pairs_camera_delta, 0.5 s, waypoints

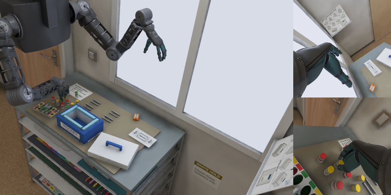R -583 -1 1909, -11 79 61, 10 -60 80, 15, tips 15 30 124, 24 60 125, 6 58 125, -10 40 66. L 36 -240 1554, -11 79 60, -77 -45 45, 96, tips 15 12 123, 21 -106 124, 4 -106 125, -13 -107 122. Base. Camera 1270, 11 -79 -60

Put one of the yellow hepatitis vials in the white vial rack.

R: position x=+2 y=-16 z=-12 rotation rx=+0.1 ry=+0.6 rz=+0.4 grip=-15 thumb thumb_x=+1 thumb_y=+10 thumb_z=-2 index index_x=-1 index_y=-7 index_z=-1 middle middle_x=+0 middle_y=-2 middle_z=-2 ring ring_x=+0 ring_y=+0 ring_z=-4 | base forward=+1 left=+0 turn_left=+0.0
